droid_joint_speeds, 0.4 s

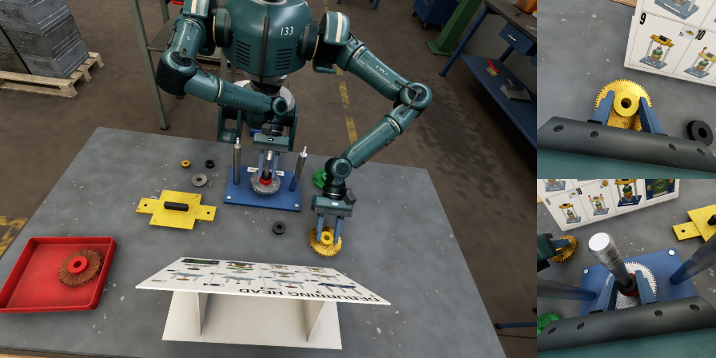R joints 92 -1 -114 111 -138 89 -58, 419 57 82, 72 1 -70, 0 -100 0, 31. L joints 82 50 -111 99 -154 45 -95, 590 256 28, 72 0 -69, 1 -100 1, 41. Torso joints 429. Base. Camera 949 25 713, -63 5 -78, -7 99 12

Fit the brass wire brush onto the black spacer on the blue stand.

[-0.01, -0.01, -0.01, -0.01, 0.00, 0.00, 0.00, 0.56, 0.00, 0.00, 0.00, 0.00, 0.00, 0.00, 0.00, 0.73, 0.000, 0.000, 0.000, 0.000]
